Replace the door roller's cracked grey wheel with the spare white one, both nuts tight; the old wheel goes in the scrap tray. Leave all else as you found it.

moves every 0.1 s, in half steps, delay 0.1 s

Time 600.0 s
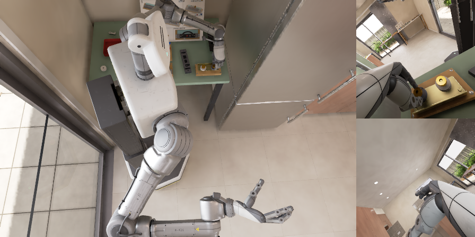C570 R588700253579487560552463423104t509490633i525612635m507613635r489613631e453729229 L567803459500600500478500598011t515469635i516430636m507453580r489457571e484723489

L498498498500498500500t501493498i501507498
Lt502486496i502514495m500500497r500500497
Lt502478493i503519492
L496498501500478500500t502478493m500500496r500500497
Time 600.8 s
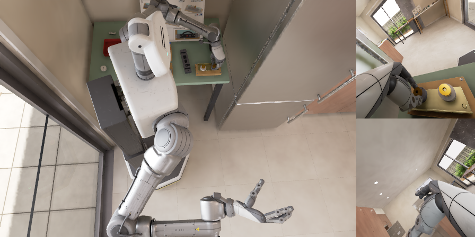C570 R588700253579487560552463423104t509490633i525612635m507613635r489613631e453730228 L567803459498600500433499574008t516467634i517432635m507453575r489457566e468728490

L497498495501388496500t502480494m500500497r500499497e414614424
L499498496500384498500t502480494m500500497r500499497
L498498498502382498500t502480493m500500497r500499498
L498498498502382498500t502480493m500500497r500499498
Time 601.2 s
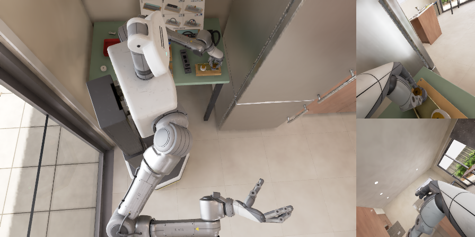C570 R588699253579487560552463423104t509490633i525612635m507613635r489613631e453730229 L567803459499600499400499503008t516467634i516432635m507453571r489456562e455752471

L498498498502382498500t502480493m500499498r500499499
L498498498504382501500t502480494r500498499
L500498498504384501500t502480494m500499499
L500498498504382501500t502480494e594536385
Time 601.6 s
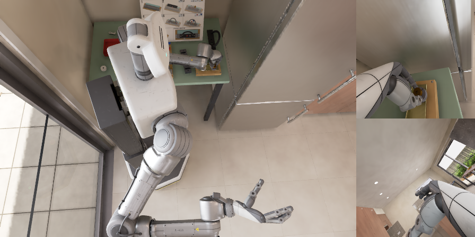C570 R588700253579487560552463423104t509490633i525612635m507613635r489613631e453730229 L567803459500600499431499428008t516467634i516432635m507452568r489454560e464770442

L500498498502382502500t502480493e603514409
L500498498502384502500t502480493
L500496498502384502500t502480493
L500496498502400502500t502480493
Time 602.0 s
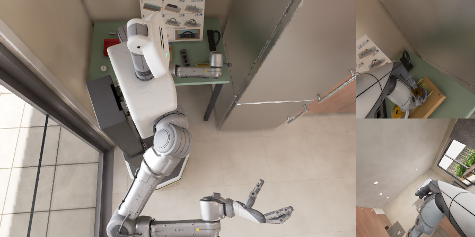C570 R588700253579487560552463423104t509490633i525612635m507613635r489613631e453730229 L567803459501600499497499400008t516467634i517433635m507452568r489453560e480771427

L500498498502442502500t502480493
Lt502480494
Lt501482494
Lt502481494
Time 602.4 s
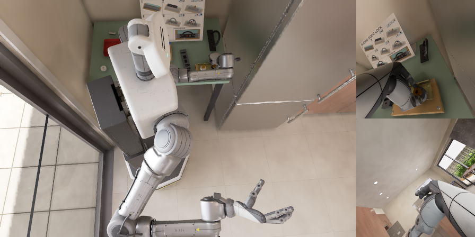C570 R588700253579487560552463423104t509490633i525612635m507613635r489613631e453730229 L567803458500600500542500409008t516466634i516432636m507452568r489453560e493769418

Lt501481494
Lt501488497i502513496
Lt500498500i500502500
Lt500501500i500499500
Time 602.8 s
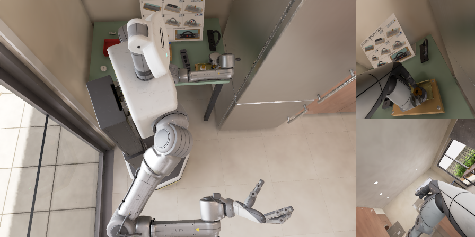C570 R588700253579487560552463423104t509490633i525612635m507613635r489613631e453730229 L567803458500600500542500409008t516466634i516432636m507452568r489453560e493769418

hold
L498498502500518500500t500501499i500500499
L498498502500560500500t500501500i500500499
L496500501498598500500t499504500i500497500
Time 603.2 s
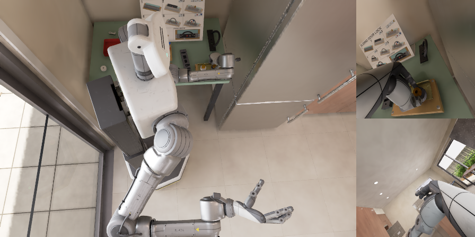C570 R588700253579487560552463423104t509490633i525612635m507613635r489613631e453730229 L567803458500600500537500407011t516468634i516429636m507452568r489453560e492769419

L496498501498614500500t499505500i500495500m500500502r500502504e388512580
L496498501500616498500t499505500i500496500m500501506r500501505
L498500502500616498500t500502500i500499500m499499508r500501506e398482608
L498500500498616500500m499500507r500501506
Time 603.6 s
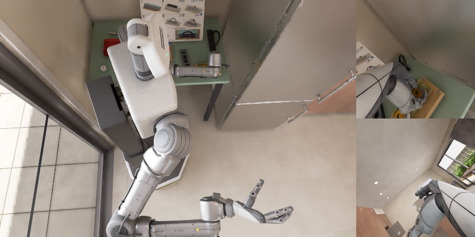C570 R588700253579486560552463423104t509490633i525612635m507613635r489613631e453730229 L567803459499600501464501407018t515473634i516425635m507452570r489455563e472771433

L498498500496616499500m500501506r500501505
L498498502496618499500r500502504e441420640
L496498501496618497500m500500503
L496498501496616497500
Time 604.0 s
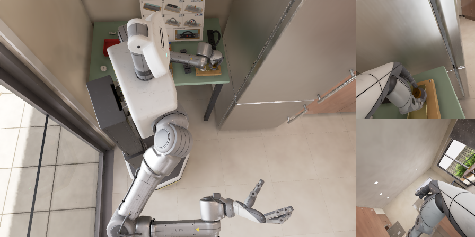C570 R588700253579486560552463423104t509490633i525612635m507613635r489613631e453730229 L567803458499600501403499475017t515473634i516425636m507453579r489456570e456755467

L498498502496616499500
L499496504496614501500m500500501
L499494506496610501500e581380579
L499494506498610500500
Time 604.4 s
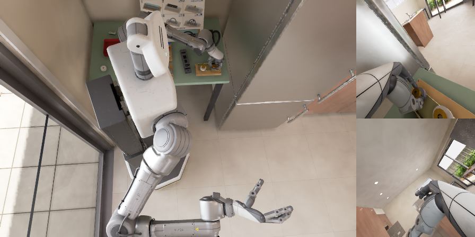C570 R588699253579486560552463423104t509490633i525612635m507613635r489613631e453730229 L567804458499600502411499546018t515473634i516425636m507453580r489457571e462734486

L500494502498612500500
L500492498496602501500
L501492496496562501500
hold
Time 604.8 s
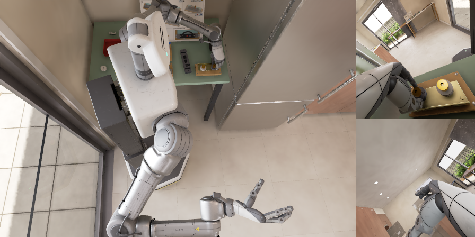C570 R588700253579487560552463423104t509490633i525612635m507613635r489613631e453730229 L567803459501600501474500597018t515473634i516425636m507453580r489457571e483723490

hold
hold
Lt500498500i500503500
L498498500t501496500i500506500
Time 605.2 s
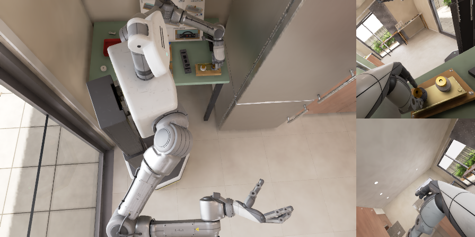C570 R588700253579486560552463423104t509490633i525612635m507613635r489613631e453729229 L567803458501600500478500598018t515473634i516425636m507453580r489457571e483723489

hold
Lt500497501i500506500
Lt501497501i501506500
Lt500500499i500503499
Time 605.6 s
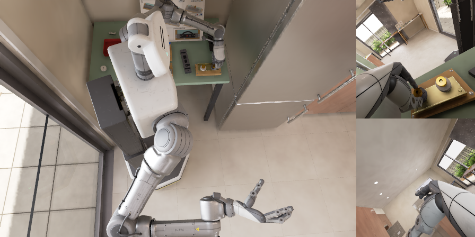C570 R588700253579487560552463423104t509490633i525612635m507613635r489613631e453730229 L567803458500600500478500597012t515470634i516431636m507453580r489457571e483723489

L498498502500498500500t500492497i501509497m500500498r500500499
L498500502500490500500t501485495i502516494m500500496r500500497
L498500502500452500500t502480494i504520493
L498498502502412500500t501482494i503519493m500500497r500500497
